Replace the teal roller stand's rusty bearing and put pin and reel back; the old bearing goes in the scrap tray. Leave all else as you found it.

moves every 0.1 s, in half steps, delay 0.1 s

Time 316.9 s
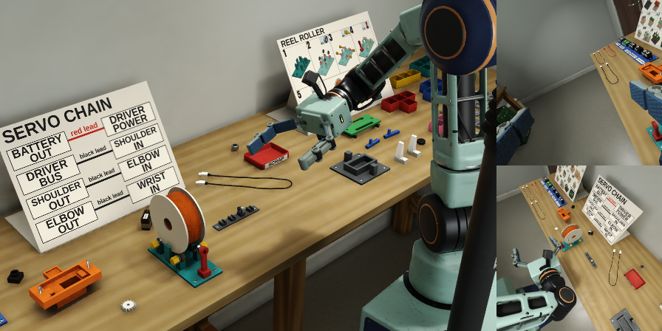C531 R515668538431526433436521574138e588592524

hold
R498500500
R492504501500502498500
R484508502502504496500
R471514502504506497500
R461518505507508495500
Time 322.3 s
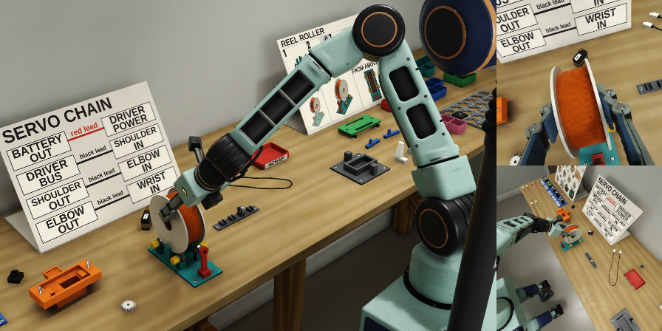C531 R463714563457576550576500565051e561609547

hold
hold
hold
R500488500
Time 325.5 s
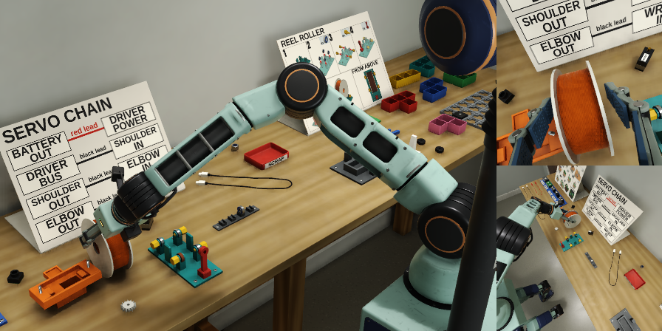C531 R424723554458572556580500560080e527635540

hold
R502488498
R504474497
R507452491
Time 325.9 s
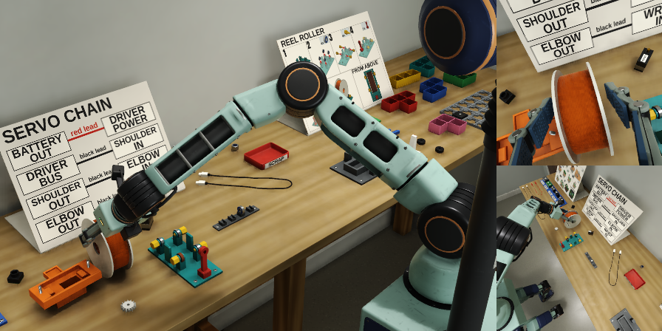C531 R425719554458572556580500560080e528633540

R509438489
R516436488498502500500
R521450491496506499495e522474501
R521468495490516501500
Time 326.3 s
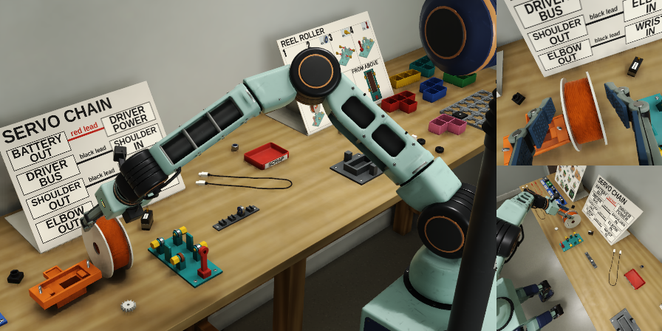C531 R428707551459572556581501558080e533626539

R521486497484528500490
R523494497482532500500
R527500497482532502496
R528502500484532502500
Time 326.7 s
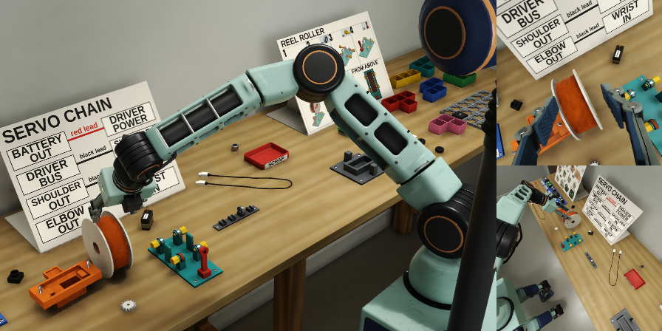C531 R433706551470579553592509538065e533625539

R528502500484532502495
R529504498482532502500
R530504500482532502496
R528504500482530500500
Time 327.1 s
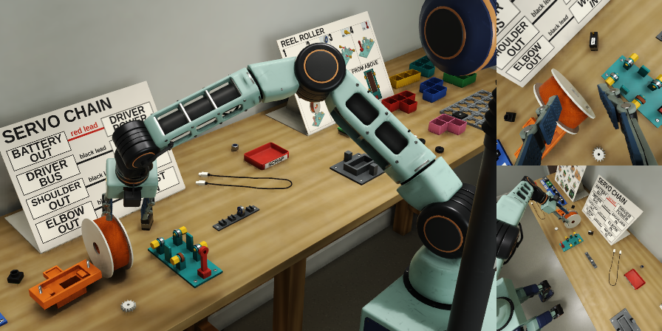C531 R439706550481586547598514514056e534625540

R528504500482532500495
R528504500482532502500
R531504498482532502496
R531502498482532502500
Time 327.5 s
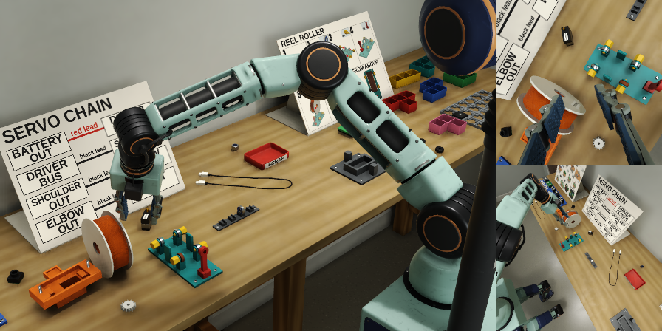C531 R447707550491593536598515484047e535625543

R529502498482532502495
R528504500482532500500e511506522
R526504499482530500496
R524508499482532502500
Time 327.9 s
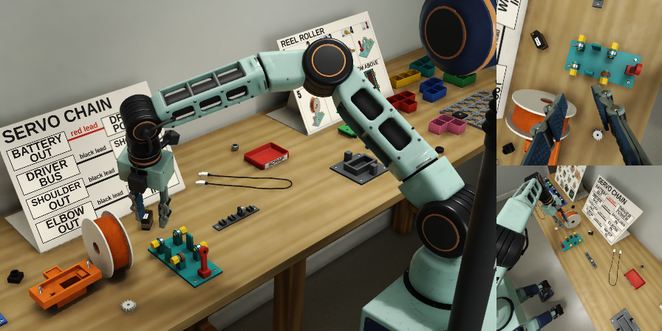C531 R453708550497597524590513459038e538626547

R525510497482532502495
R522512499482530502500
R520516499482530502500
R518526498484528500500
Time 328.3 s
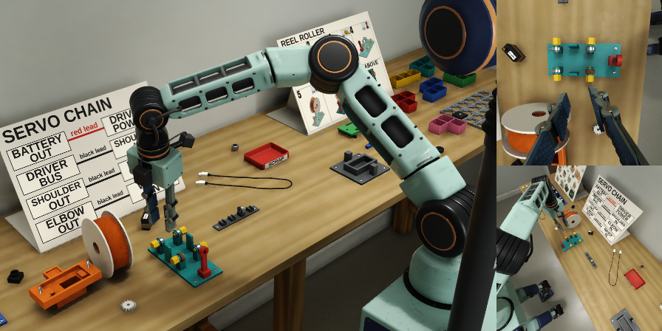C531 R457711550500599513580508440032e542626551

R518540498484524500500
R514554498486520500500
R510562499490518501500
R504554499492514501500
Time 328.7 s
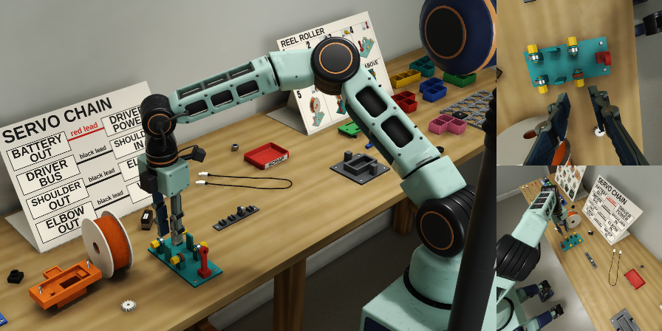C531 R460722549501600502569501427032e543630556

R500532500496508501500
R500514500
hold
R500500500500500500500
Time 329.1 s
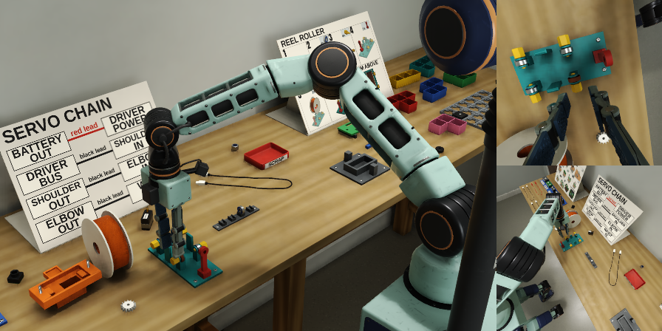C531 R460727549500600500566500425032e543632557

hold
R500502500500500500496
R500510502
R499520504500502500497
R498528504
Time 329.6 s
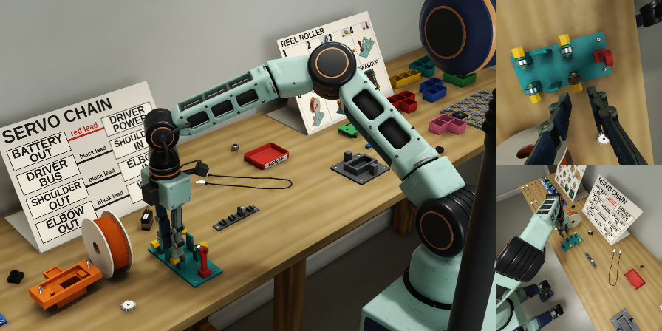C531 R460728549500600500566500425027e542633557

R498532502e493520509
R500530500
R500524502
R500512500
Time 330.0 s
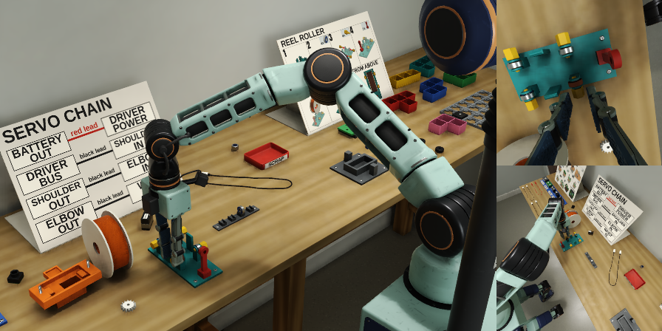C531 R460735550500600500565500424026e541636559

hold
hold
R500500500500500500482
hold
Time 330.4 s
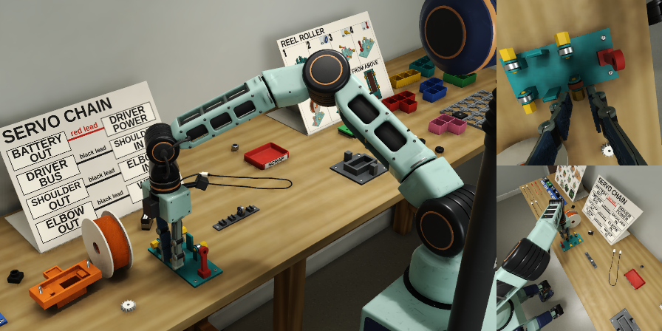C531 R460735550500600500565500424024e541636559

hold
hold
hold
hold
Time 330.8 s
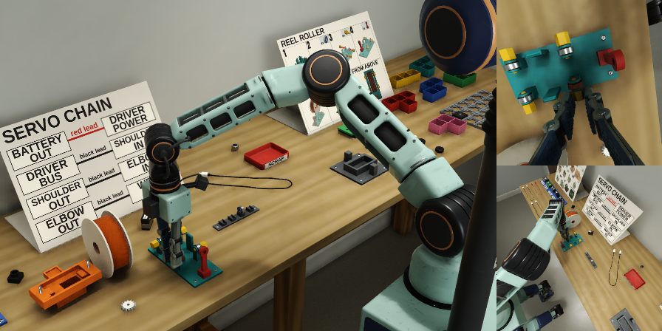C531 R460736550500600500565500424016e541636559

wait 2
R495500495
R489500491
R484500486
R480502483
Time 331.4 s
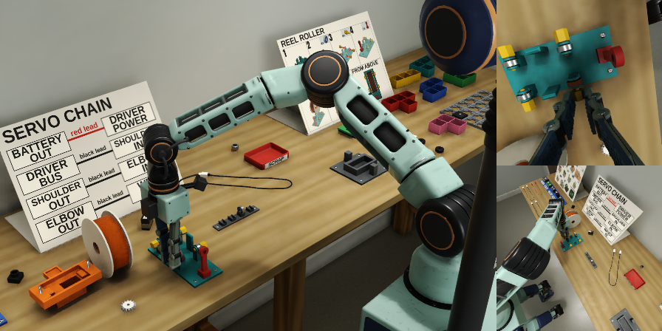C531 R458736549500600500565500424016e539637558

R480508483
R482516484
R489524489
R497528496
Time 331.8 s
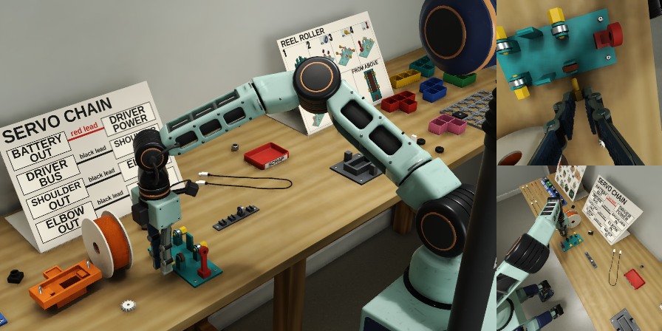C531 R454739545500600500565500424016e535640556

R500522500
R500514500
R500508500
hold
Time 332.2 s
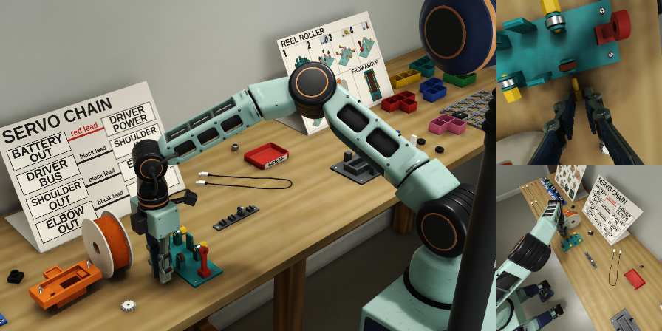C531 R454742545500600500565500424016e534642556

hold
R500502500500500500510
hold
R500500500
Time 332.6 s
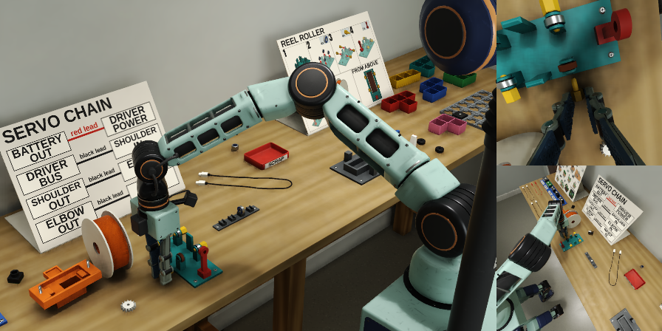C531 R454743545500600500565500424027e534642556

hold
hold
hold
R500490500
R500476500
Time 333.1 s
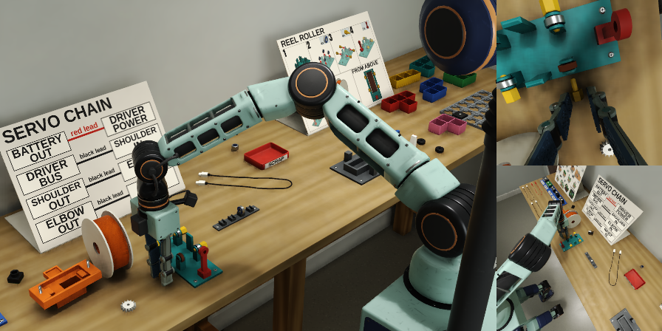C531 R454741545500600500565500424027e534641556

R500454502
R503440504
R520450519
R536470531
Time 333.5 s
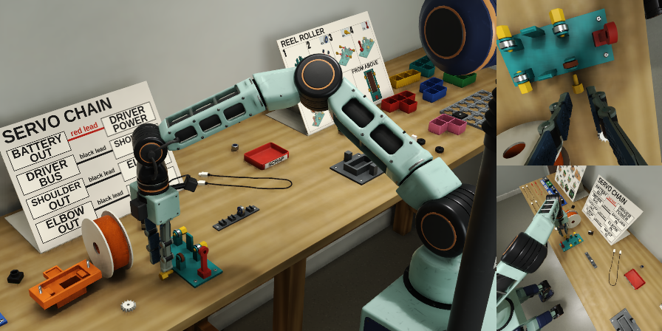C531 R456731547500600500565500424027e538635556

R544488538e541484525
R542500536
R527518524
R511530511
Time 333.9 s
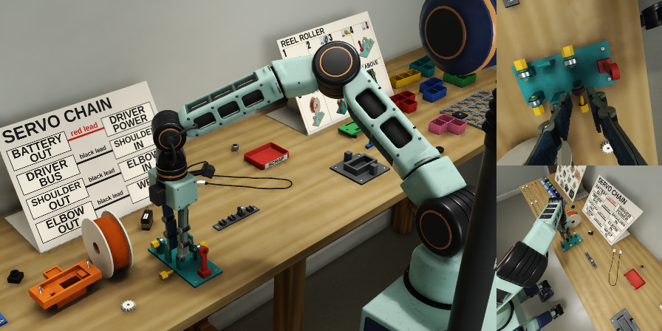C531 R464732554500600500565500424027e546633560

R503532504
R502524500
R502512498
hold
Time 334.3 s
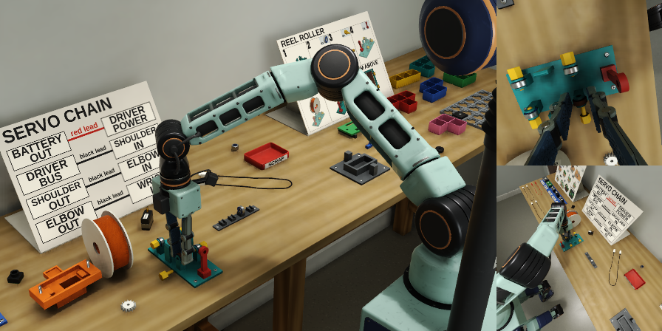C531 R465736554500600500565500424027e545635561

hold
R498500500500500500484
hold
hold
hold
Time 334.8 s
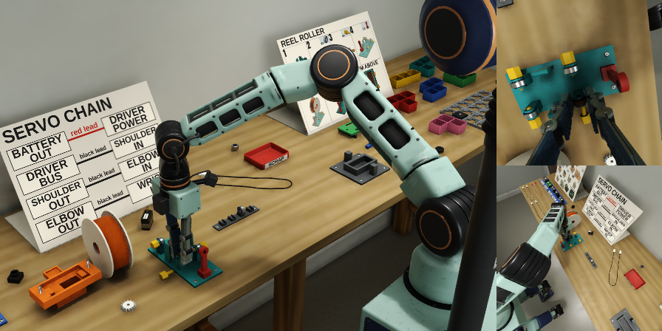C531 R464736554500600500565500424021e545635561

hold
hold
hold
hold
R500488500
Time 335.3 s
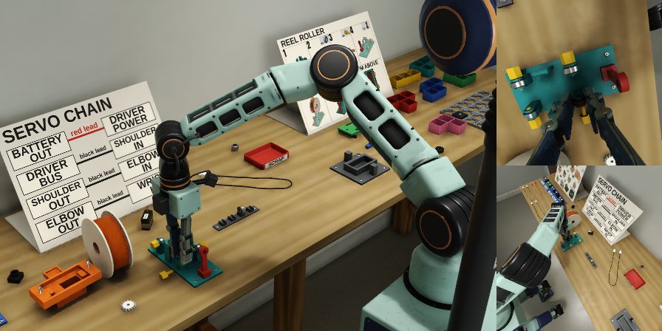C531 R464736554500600500565500424020e545635561

R502474502
R503450508
R508438519502498498500
R522456551506492497500
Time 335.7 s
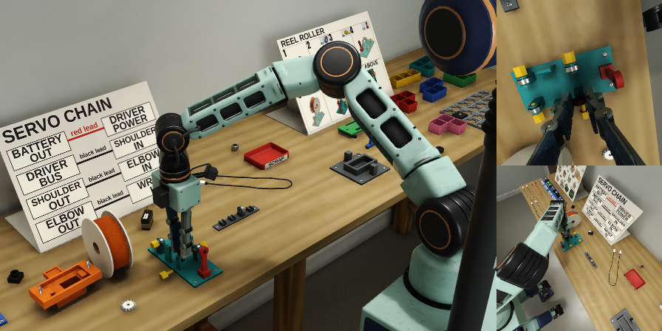C531 R465726556500600501566501425020e548630560

R536480583511486493500
R542498600515484492500e524502519
R541502602515484492500
R544504600515484492500
